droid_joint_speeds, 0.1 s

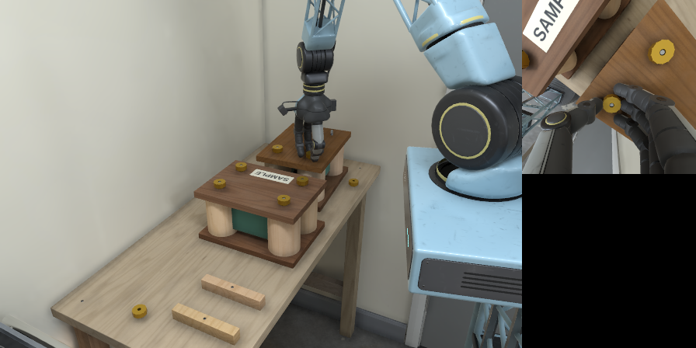R joints 43 36 -11 117 14 28 1, 410 -450 174, -1 1 -100, 41 -91 -1, 28, tips 0 -22 176, 30 16 178, 0 29 178, -30 20 178. Torso joints 624. Base. Camera 245 782 754, 22 -86 -47, -97 -24 -3

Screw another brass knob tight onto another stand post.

[-0.14, 0.02, -0.17, 0.01, 0.24, 0.02, 0.53, 0.81, 0.000, 0.000, 0.000, 0.000, -0.014, 0.000, 0.000, 0.000, 0.000, 0.000, 0.000, 0.000, 0.000, 0.000, 0.000, 0.00]
